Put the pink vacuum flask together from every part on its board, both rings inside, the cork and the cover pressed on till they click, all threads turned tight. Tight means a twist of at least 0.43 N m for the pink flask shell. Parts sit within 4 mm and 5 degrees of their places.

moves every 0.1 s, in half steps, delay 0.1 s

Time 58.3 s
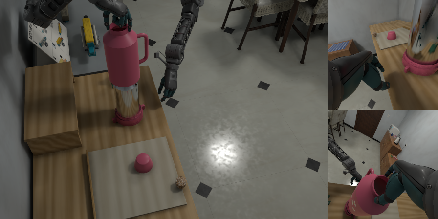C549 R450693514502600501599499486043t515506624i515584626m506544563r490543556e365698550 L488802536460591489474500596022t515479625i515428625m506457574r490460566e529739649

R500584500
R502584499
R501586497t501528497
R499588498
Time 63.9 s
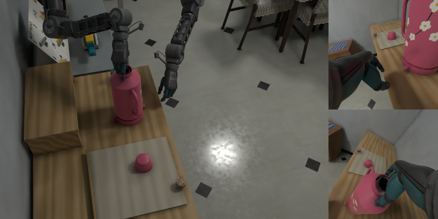C549 R450744515500600500491500400056t513498624i514595626m506544567r490542559e373728570 L488802536460591489474500596022t515479625i515428625m506457574r490460566e529739649

R500498500i501501500m500500506r500499505
R499486498i500498500m500499505r500499505
R497470499r500499504
R498462501m500500502e498480480
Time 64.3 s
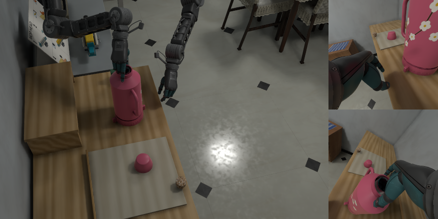C549 R450741515500600500491500400056t515499624i515595625m506543573r490541565e373727569 L488802536460591489474500596022t515479625i515428625m506457574r490460566e529739649

R500462500e492472472
R499476498e495478480
hold
R499500503
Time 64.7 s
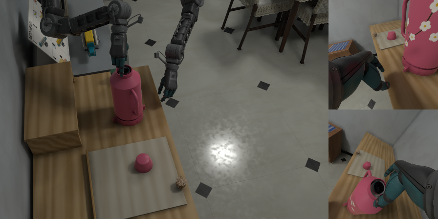C549 R450736515500600500491500400056t515499624i515595625m506543574r490541566e372723565 L488802535460591489474500596022t515479625i515428625m506457574r490460566e529739649

hold
hold
Rt500499500i501501500m500500504
Rt500496500i504505500m499505523
Rt500492499i507509499m499522542
